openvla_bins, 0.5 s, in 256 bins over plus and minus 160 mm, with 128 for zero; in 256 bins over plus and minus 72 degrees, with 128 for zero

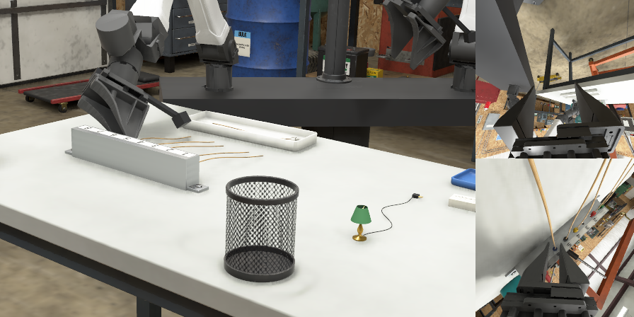R -176 -26 1288, -8 69 -72, 56 -56 -61, 20. L 351 -209 1657, -64 76 12, 33 41 -85, 75. Camera 389, 3 -95 -30

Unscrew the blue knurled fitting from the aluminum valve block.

127 126 125 155 118 164 9 128 128 128 128 128 128 255
